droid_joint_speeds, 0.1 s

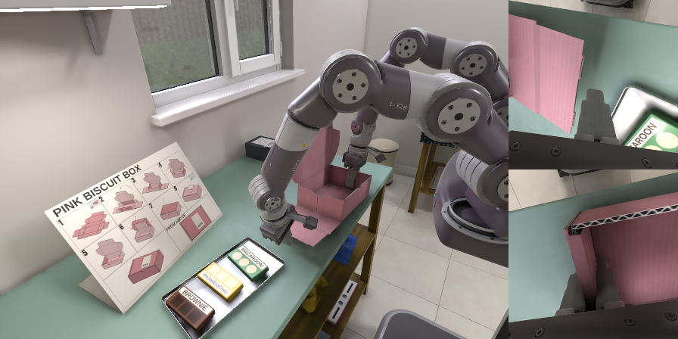R joints -5 40 22 103 33 13 -27, 432 -128 29, 5 13 -99, 1 99 13, 13. L joints 28 44 16 93 34 40 -57, 439 301 67, 4 -38 -92, 0 92 -38, 0. Torso joints 717. Base. Camera 110 774 600, 59 -65 -47, -77 -64 -8

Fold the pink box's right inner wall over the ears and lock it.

[0.20, -0.16, 0.33, -0.25, 0.60, 0.33, -0.74, 0.93, -0.15, -0.07, 0.07, 0.10, 0.14, -0.12, 0.00, 1.00, 0.000, 0.000, 0.000, 0.00]
